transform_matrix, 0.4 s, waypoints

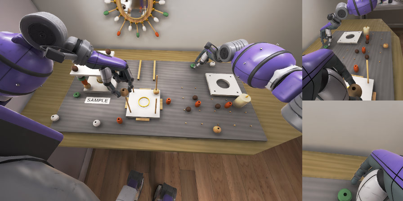R 703 -32 41, 0 41 -91, 100 1 0, 23, tips 15 20 124, 15 73 125, 6 43 74, -10 40 66. L 328 186 173, -28 -30 -91, -77 64 3, 12, tips 16 -29 124, 16 -66 125, 6 -45 63, -10 -42 56. Base. Head 20 59. Camera 144 23 493, 48 18 -86, 34 -94 0
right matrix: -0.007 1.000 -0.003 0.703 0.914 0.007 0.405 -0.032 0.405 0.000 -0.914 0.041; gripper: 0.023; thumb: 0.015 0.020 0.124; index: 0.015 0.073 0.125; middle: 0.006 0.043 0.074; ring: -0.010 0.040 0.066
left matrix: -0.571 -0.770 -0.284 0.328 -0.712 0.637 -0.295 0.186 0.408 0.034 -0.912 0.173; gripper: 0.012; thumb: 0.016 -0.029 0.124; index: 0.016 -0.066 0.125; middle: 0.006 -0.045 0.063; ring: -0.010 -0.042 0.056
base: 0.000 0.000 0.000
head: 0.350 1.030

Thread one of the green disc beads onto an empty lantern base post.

right matrix: -0.006 1.000 -0.002 0.703 0.914 0.006 0.405 -0.024 0.405 0.001 -0.915 0.027; gripper: 0.015; thumb: 0.015 0.026 0.124; index: 0.015 0.066 0.125; ring: -0.010 0.040 0.065
left matrix: -0.565 -0.770 -0.297 0.324 -0.718 0.636 -0.283 0.182 0.407 0.054 -0.912 0.164; gripper: 0.000; thumb: 0.017 -0.043 0.121; index: 0.017 -0.052 0.121
head: 0.350 1.028
